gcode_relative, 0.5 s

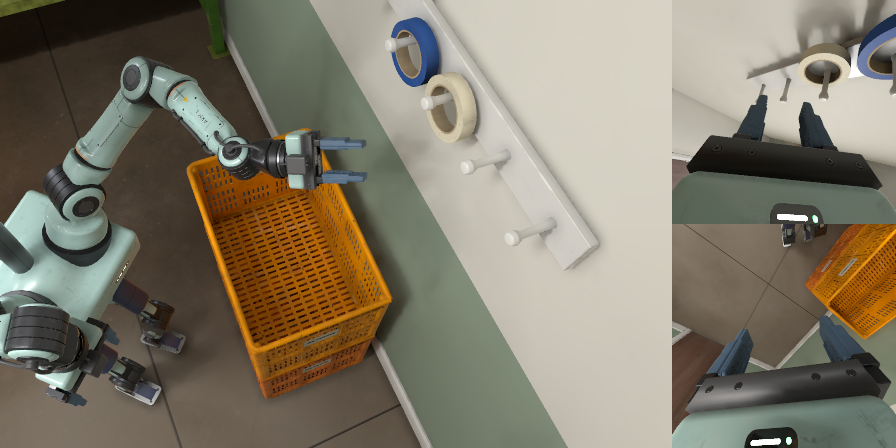R 285 -174 1257, 0 0 -100, 0 100 0, 94. L 571 281 1391, 94 16 31, -34 63 70, 46. Camera 664 -239 2237, -9 42 -90, 94 35 6

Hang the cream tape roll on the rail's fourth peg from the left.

T2 G91 G1 X-0.8 Y-0.5 Z-0.2 A0.1 B-0.2 C0.1 S45.9
